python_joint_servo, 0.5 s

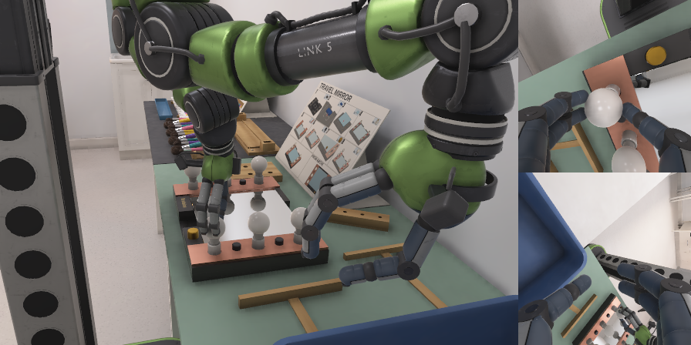R joints 58 17 88 0 -105 149, 260 -594 283, -58 29 -76, -68 34 65, 31, tips 0 -24 145, 12 23 146, -12 23 146. L joints -72 9 70 -18 -98 -46, 221 -176 101, -12 -22 -97, 45 86 -25, 37, tips 0 27 145, 12 -27 147, -12 -27 146. Torso joints 837. Base. Camera 90 -908 505, 27 89 -37, 96 -28 3
right.servo_j([1.008, 0.294, 1.533, -0.002, -1.827, 2.592])
right.gripper.move(0.031)
right.move_thumb(0.000, -0.024, 0.145)
right.move_index(0.012, 0.023, 0.146)
right.move_middle(-0.012, 0.023, 0.146)
left.servo_j([-1.251, 0.164, 1.223, -0.315, -1.702, -0.798])
left.gripper.move(0.037)
left.move_thumb(0.000, 0.027, 0.145)
left.move_index(0.012, -0.027, 0.147)
left.move_middle(-0.012, -0.027, 0.146)
torso.move(0.837)
base.move(0.000, 0.000, 0.000)

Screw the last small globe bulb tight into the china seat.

right.servo_j([1.008, 0.293, 1.534, -0.002, -1.828, 2.592])
right.gripper.move(0.030)
right.move_index(0.012, 0.024, 0.146)
left.servo_j([-1.260, 0.129, 1.266, -0.438, -1.251, -1.834])
left.gripper.move(0.023)
left.move_thumb(0.000, 0.014, 0.141)
left.move_index(0.012, -0.014, 0.144)
left.move_middle(-0.012, -0.014, 0.144)
